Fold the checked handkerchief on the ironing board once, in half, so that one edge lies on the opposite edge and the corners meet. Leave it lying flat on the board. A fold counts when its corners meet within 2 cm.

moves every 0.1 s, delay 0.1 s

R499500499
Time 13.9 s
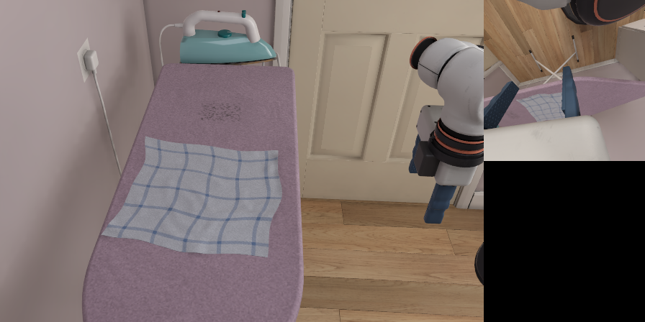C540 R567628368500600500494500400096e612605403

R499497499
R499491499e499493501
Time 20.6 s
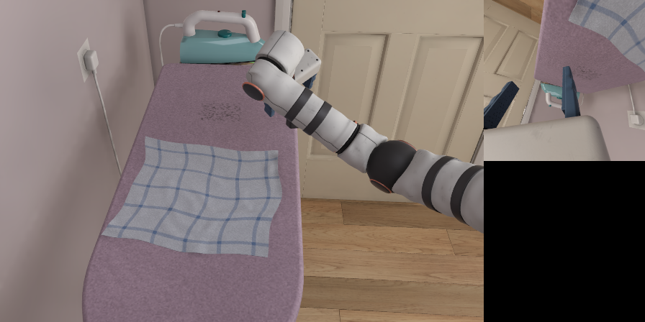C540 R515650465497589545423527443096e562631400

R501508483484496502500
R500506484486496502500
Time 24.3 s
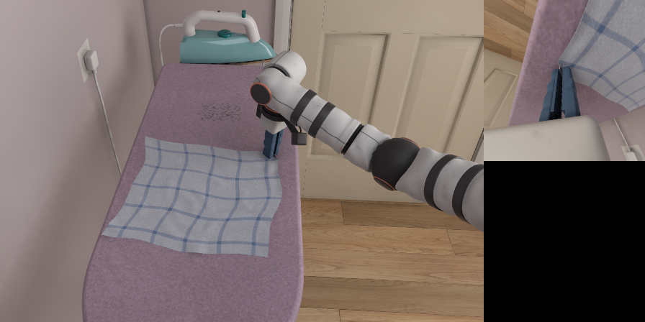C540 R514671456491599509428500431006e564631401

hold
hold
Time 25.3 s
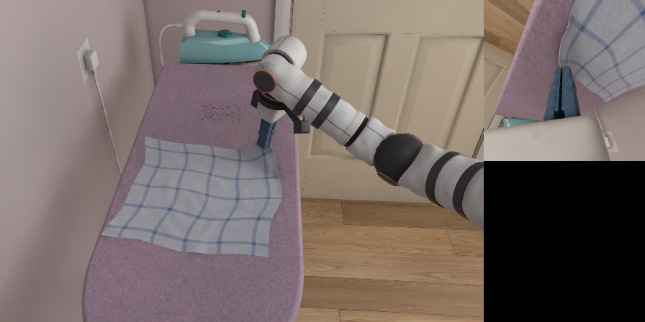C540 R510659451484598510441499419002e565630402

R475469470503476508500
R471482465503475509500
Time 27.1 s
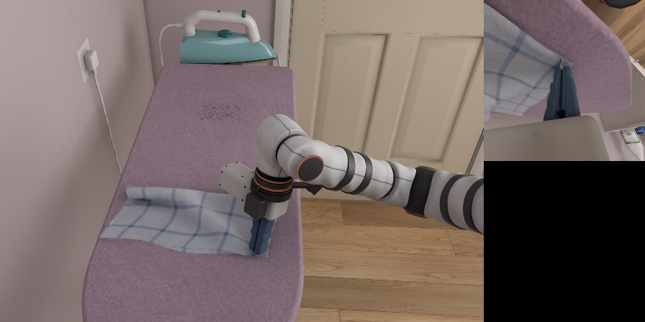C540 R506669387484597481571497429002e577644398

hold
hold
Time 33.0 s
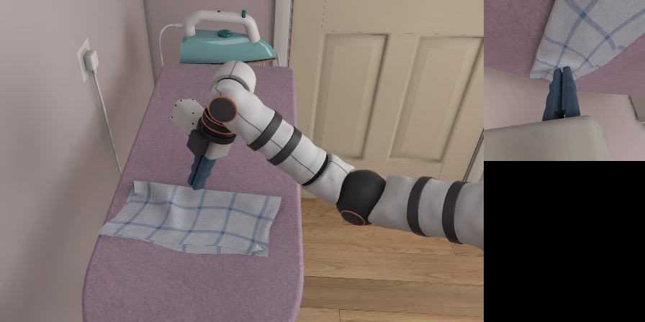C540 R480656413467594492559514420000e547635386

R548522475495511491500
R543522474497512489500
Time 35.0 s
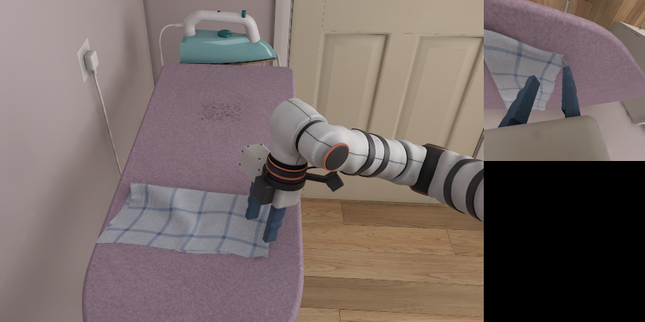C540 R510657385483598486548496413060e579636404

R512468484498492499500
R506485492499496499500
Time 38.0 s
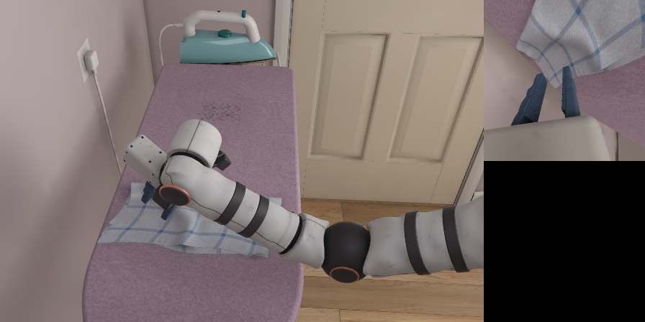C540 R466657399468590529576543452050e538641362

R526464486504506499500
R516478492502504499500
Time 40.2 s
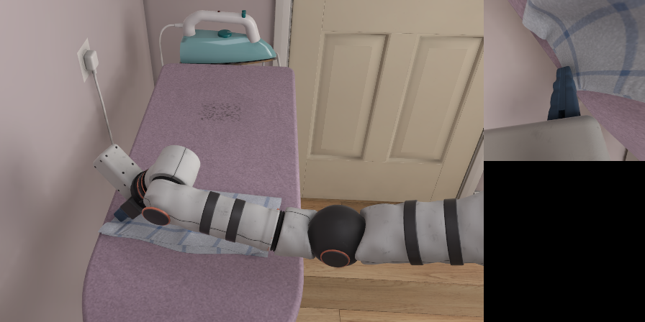C540 R441669408442576529567565465000e534632363

R517473493491504499500
R533474489484507496500
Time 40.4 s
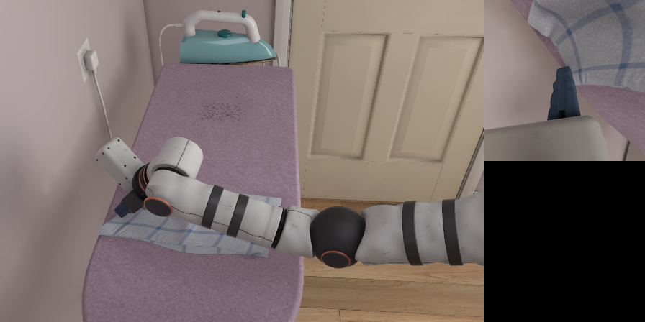C540 R443664408442577526566564461000e535634364

R548481485477508493500
R556489482475508491500
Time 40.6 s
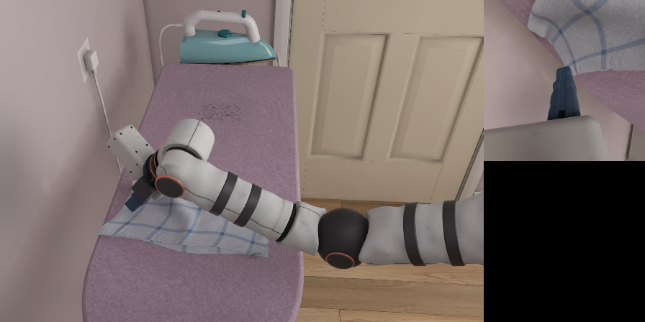C540 R454658405447583515565552445000e539639369

R559495480477507491500
R560500478479508490500
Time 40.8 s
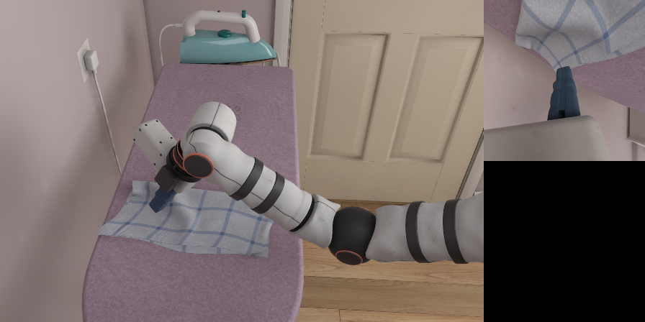C540 R463657402451587506565541436000e542642372

R561504478482508488500
R561507478486509486500
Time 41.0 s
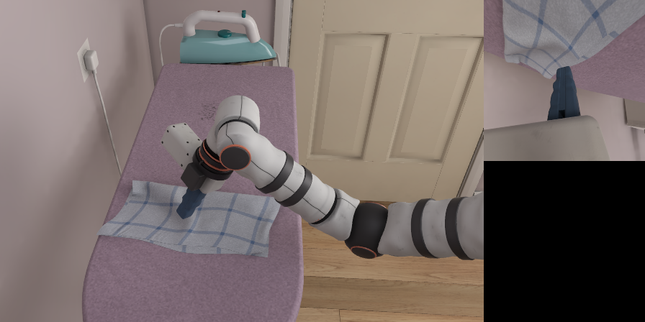C540 R476658397457590497562527427000e550646378

R560509479489511485500
R556510481493512484500
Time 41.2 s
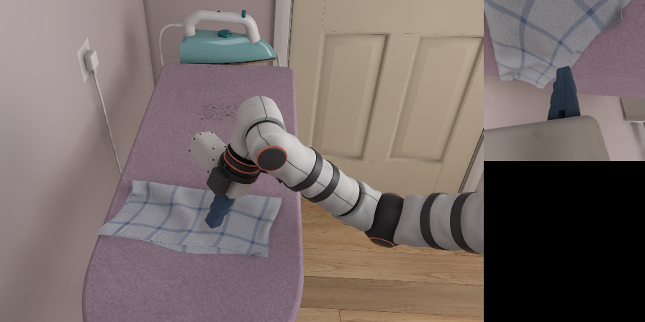C540 R492660392468594491557512419000e565648390

R548509483495511485500
R529505489497507490500
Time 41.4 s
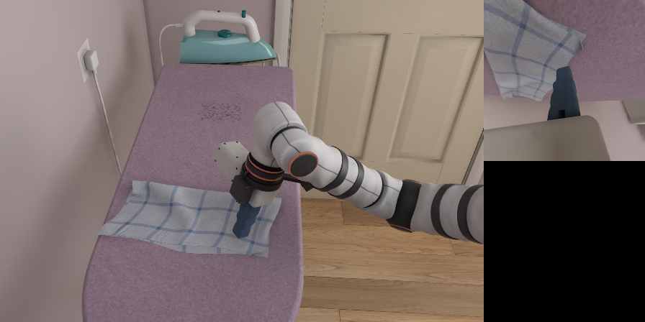C540 R501662389475596490552505415000e570647393

R511502496
hold
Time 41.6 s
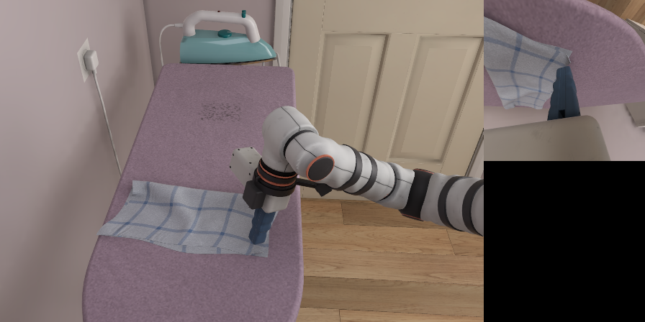C540 R505663388479597490549501413000e575645397

R500500499
R500500498
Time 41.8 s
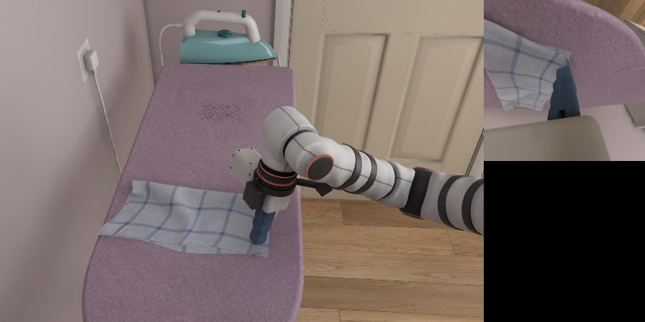C540 R505663388480597489549500413000e575644398

R499506495
R498512493
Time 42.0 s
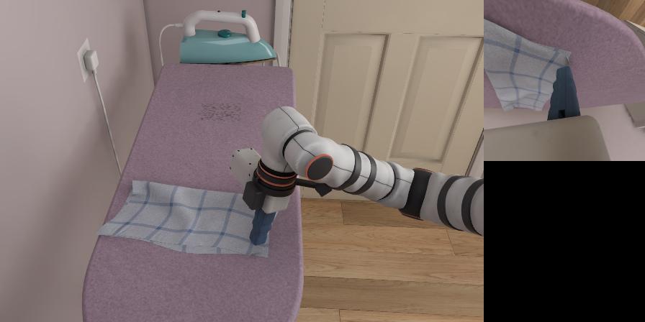C540 R505663387480597489549500413000e575645397

R500514492
R504512493
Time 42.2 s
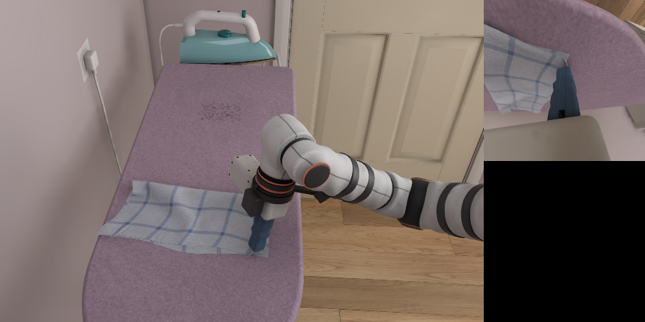C540 R505666386480597489549500413000e574648395

R505510495
R504509496
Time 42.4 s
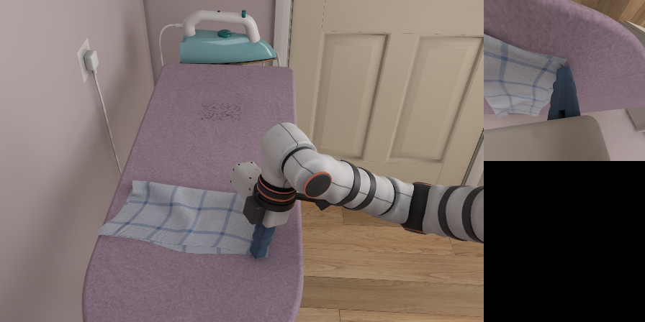C540 R506669385480597489549500413000e576649394

R502505497
hold
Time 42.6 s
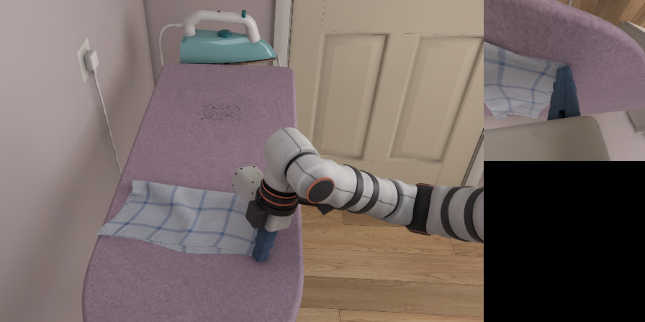C540 R507670384480597489549500413000e577650394

R500499499
R501494498499500500510
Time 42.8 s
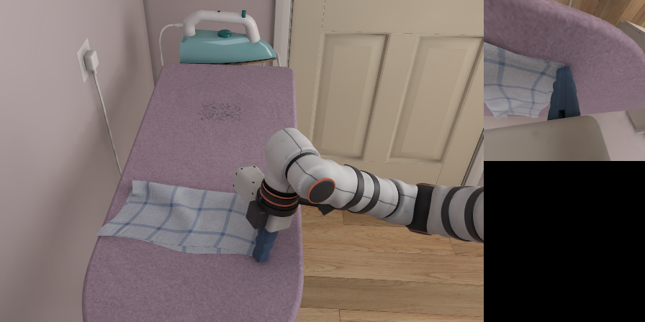C540 R507670384480597489549500413000e577650394

R501484497498499500500
R504474496497497500535
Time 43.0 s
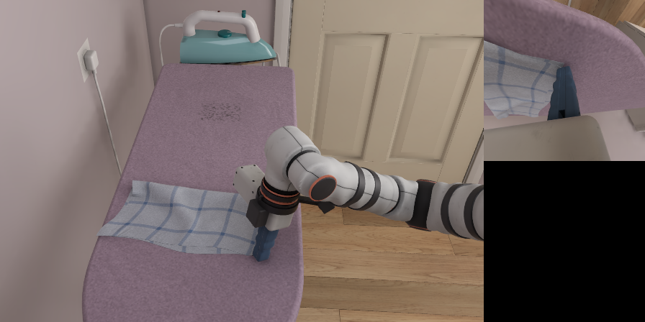C540 R507669384480597488549500413000e578649395

R512467492498493497500
R522463488499489495540
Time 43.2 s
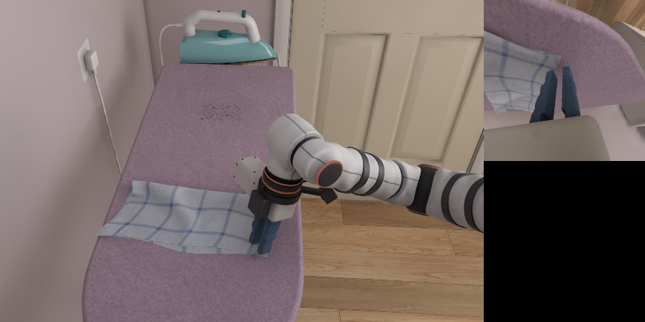C540 R509660383482597485553497415035e578640401

R528460482499486494525
R531461479499485493500
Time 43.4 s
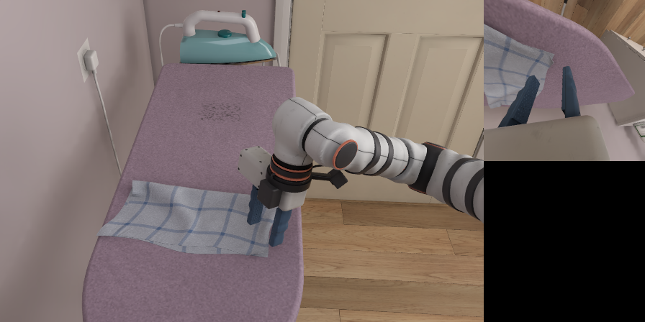C540 R514654380486598484559495420060e579636404

R521475486499490495500
hold
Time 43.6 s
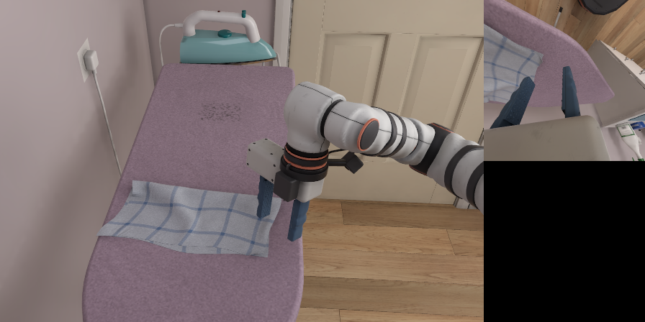C540 R520646376492598483567493426060e579628407

hold
R500500499
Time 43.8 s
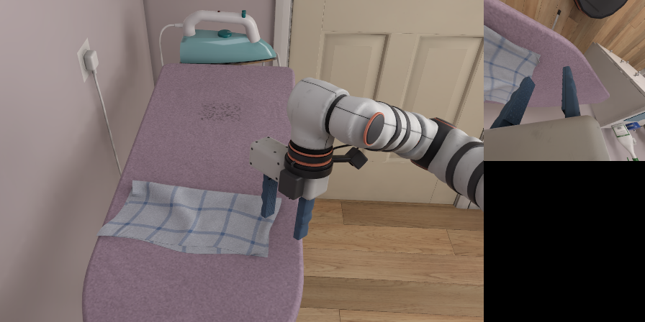C540 R521646376493598482568491427060e579626408

hold
R500499498
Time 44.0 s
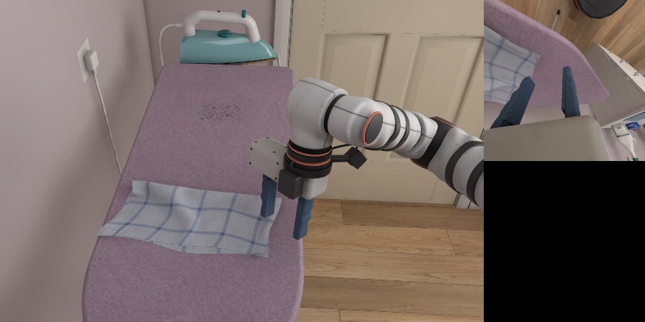C540 R521646376494598482568491427060e579626408

hold
hold
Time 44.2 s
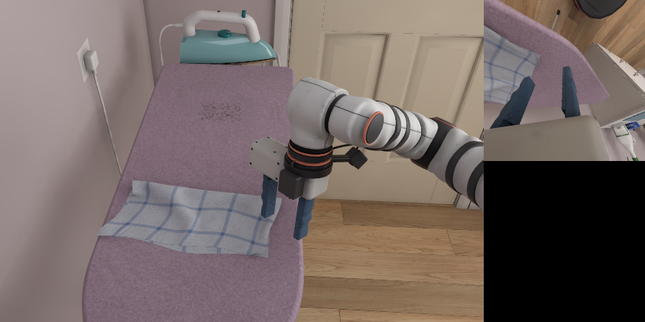C540 R521646376494598482568491427060e579626408

hold
hold
R487509511501504503471
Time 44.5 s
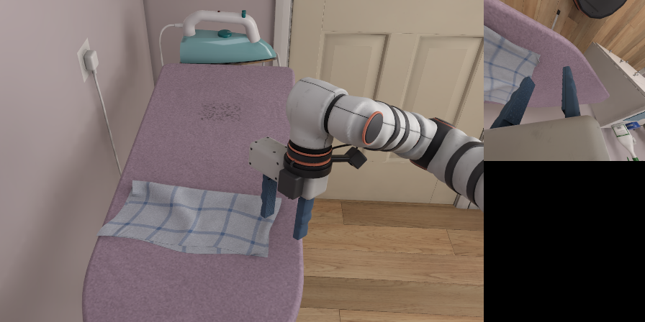C540 R521646376494598482568491427060e579626408

R474520523502508505460
R469527528502510505460
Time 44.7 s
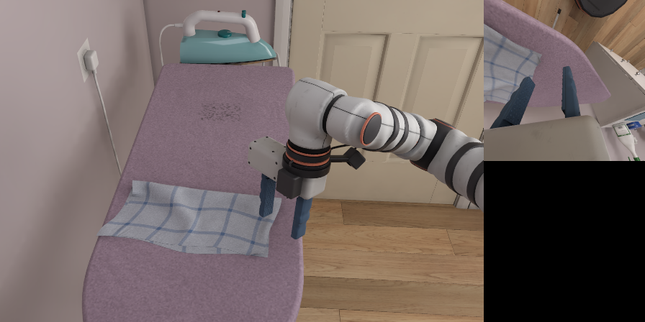C540 R517648379490598483565493424048e578630406

R469531528502511505465
R474533525502512505500
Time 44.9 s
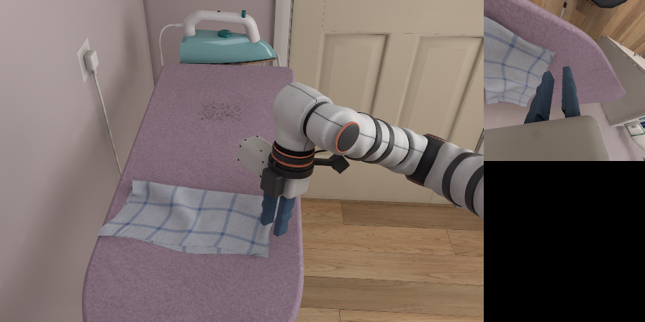C540 R512653384487598484561495421017e577634404

R480532521502510504500
R488526513502506502500
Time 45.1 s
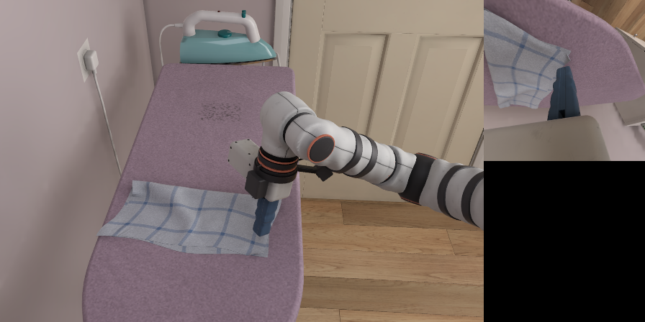C540 R506660390483597486554498416000e575640400

R495521505
R499515501
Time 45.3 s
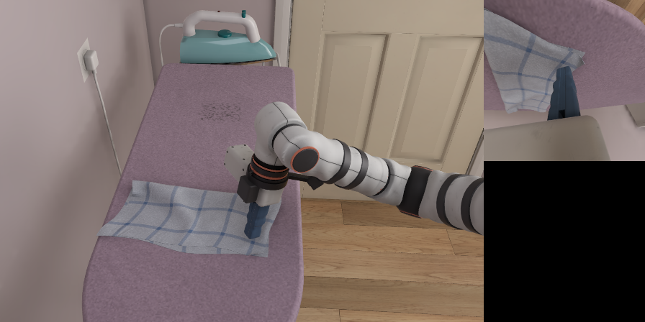C540 R503666393481597487550499413000e574645397

R501509500
R503504501
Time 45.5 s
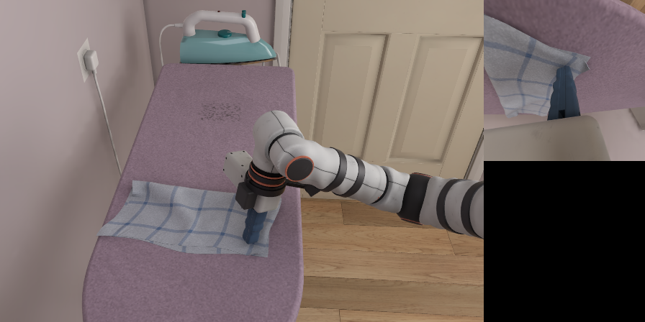C540 R502670394480597488549499413000e575646396

R506502502
R508502502
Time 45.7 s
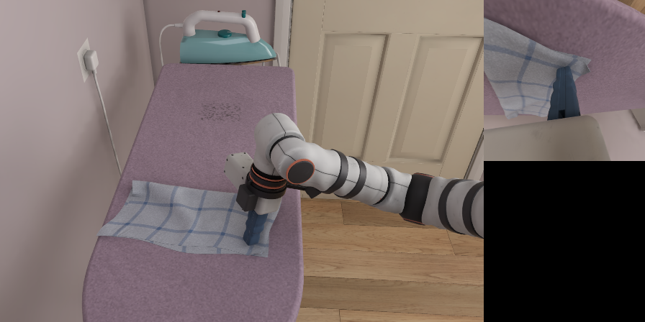C540 R503670394480597489549500413000e576646397

R508501502
R505498501
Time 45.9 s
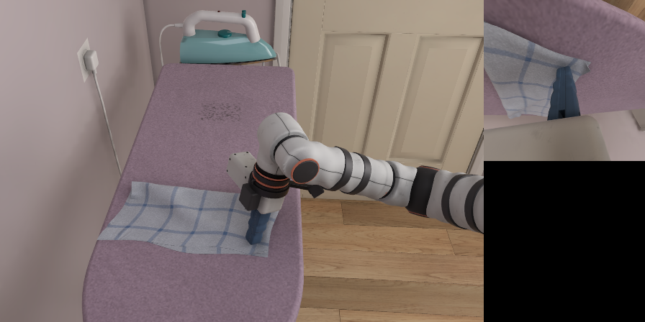C540 R504670394480597489549500413000e579643399

R502493499500500500510
R501483497
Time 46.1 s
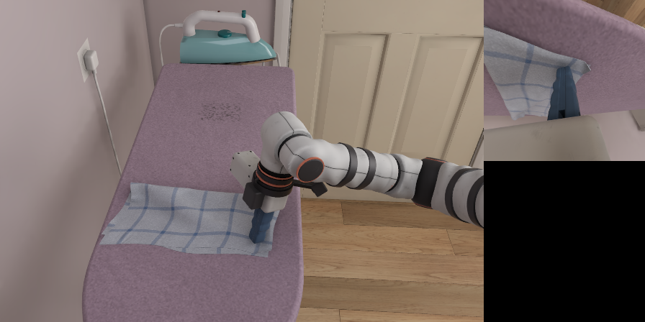C540 R506670395480597489549500413000e580641401

R504473493499498500535
R513465484498493497500
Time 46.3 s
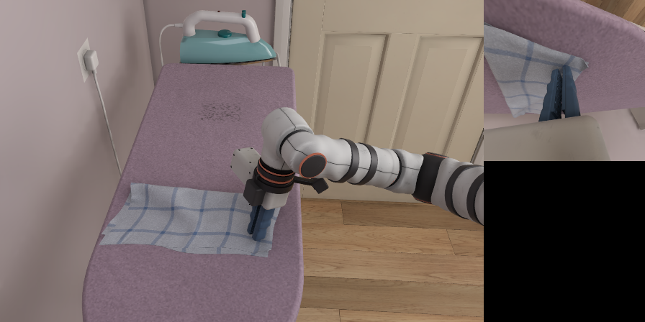C540 R506667395480597489549500413010e580639403

R523461475499487494535
R530460467500483494500
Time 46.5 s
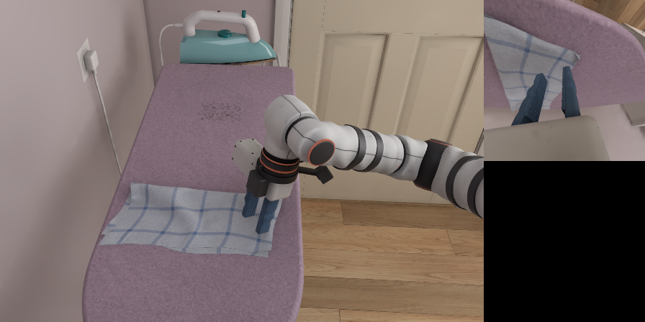C540 R508660392482597487553498415035e581633406

R532463464500481494500
R522477476500487496500
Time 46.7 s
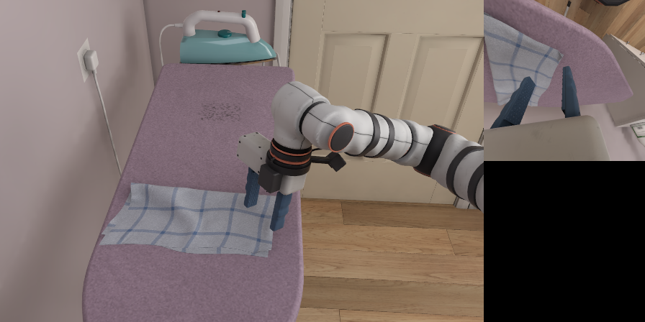C540 R516649383489598485566496425060e580625409

hold
R500499499
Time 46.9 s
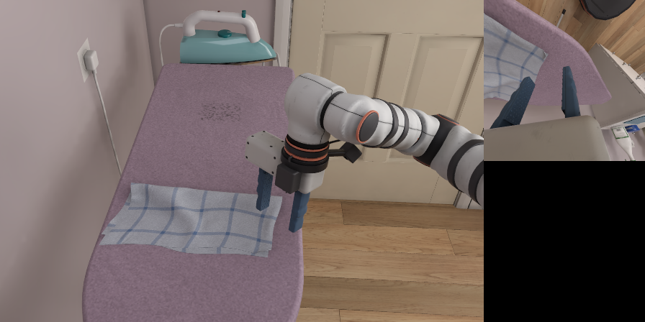C540 R520645379492599485571495430060e580624409

hold
hold
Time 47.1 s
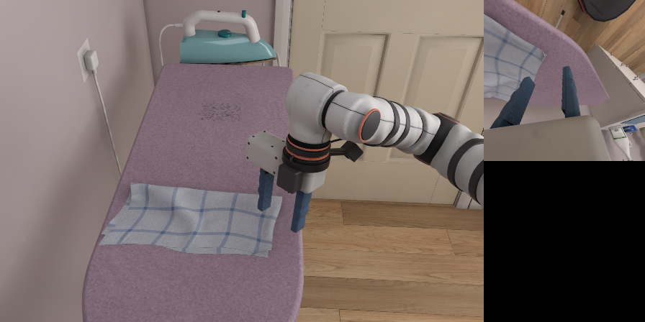C540 R520645379493599484571494430060e580624409

hold
hold
